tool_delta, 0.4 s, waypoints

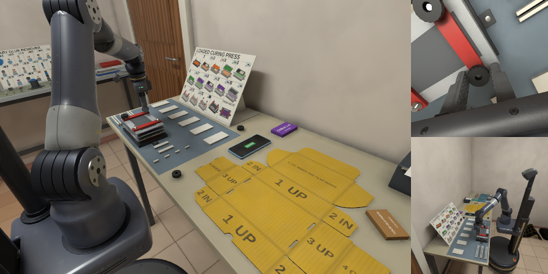R -292 358 881, 0 100 -1, -36 1 93, 33. Base. Camera 445, -4 51 86, 100 7 0

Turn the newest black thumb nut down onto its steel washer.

R500500501500499405493 B500500500
